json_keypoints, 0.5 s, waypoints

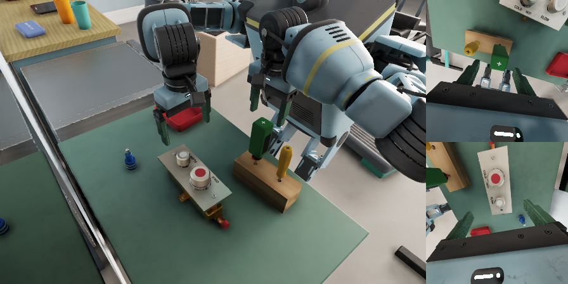R 502 25 1078, -4 3 -100, 100 6 -4, 110. L 324 115 1097, 0 1 -100, 10 -99 -1, 72. Base. Camera 767 456 1517, -45 -56 -69, -79 61 2
{"right": {"points": [506.5, 20.4, 1198.3, 436.8, 20.7, 1081.0, 566.5, 28.5, 1076.0]}, "left": {"points": [324.3, 114.2, 1217.2, 328.8, 69.6, 1096.8, 319.3, 161.2, 1097.7]}, "base": [0.0, 0.0, 0.000]}

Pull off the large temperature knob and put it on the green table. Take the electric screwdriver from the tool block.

{"right": {"points": [502.6, 37.7, 1197.7, 437.8, 36.7, 1077.6, 567.8, 37.6, 1077.8]}, "left": {"points": [324.1, 114.3, 1217.4, 328.6, 69.7, 1097.0, 319.1, 161.2, 1097.9]}}
